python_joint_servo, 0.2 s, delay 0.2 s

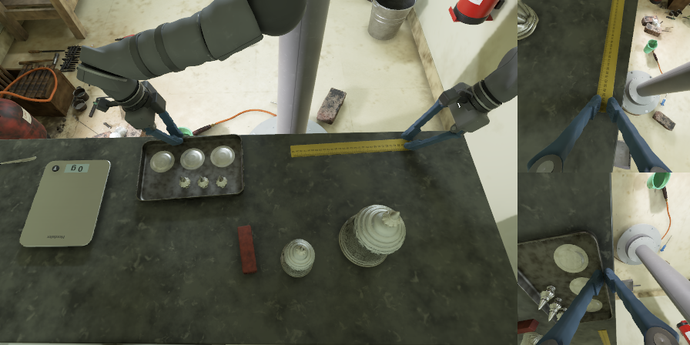R joints 94 -18 109 117 60 104 -38, 380 -411 887, 2 25 -97, -100 7 0, 2. L joints 77 57 -92 106 -98 71 -72, 481 177 880, -4 -48 -88, -100 9 0, 12. Camera 828 -229 1523, -44 2 -90, 14 99 -4
right.servo_j([1.647, -0.312, 1.910, 2.046, 1.054, 1.823, -0.665])
right.gripper.move(0.002)
left.servo_j([1.337, 0.987, -1.598, 1.857, -1.711, 1.242, -1.252])
left.gripper.move(0.012)

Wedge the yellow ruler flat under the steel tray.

right.servo_j([1.640, -0.312, 1.912, 2.043, 1.062, 1.821, -0.662])
right.gripper.move(0.000)
left.servo_j([1.327, 0.859, -1.601, 1.895, -1.793, 1.210, -1.081])
